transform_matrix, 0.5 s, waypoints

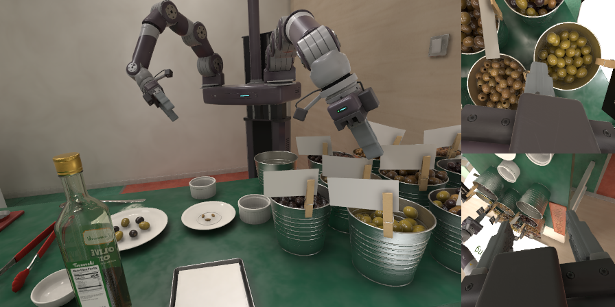R 456 -45 270, -3 73 -68, -61 -55 -57, 72. L 515 616 219, -14 46 -88, 99 8 -12, 0. Camera 1052 690 376, -75 -60 -29, -61 79 -7
right matrix: 0.793 -0.608 -0.026 0.456 -0.400 -0.553 0.731 -0.045 -0.459 -0.570 -0.682 0.270; gripper: 0.072
left matrix: -0.015 0.990 -0.142 0.515 0.884 0.079 0.460 0.616 0.466 -0.119 -0.877 0.219; gripper: 0.000

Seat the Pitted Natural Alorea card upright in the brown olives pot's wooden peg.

right matrix: 0.793 -0.609 -0.026 0.456 -0.400 -0.552 0.731 -0.045 -0.459 -0.570 -0.682 0.270
left matrix: -0.015 0.990 -0.142 0.514 0.885 0.079 0.459 0.618 0.466 -0.119 -0.877 0.219
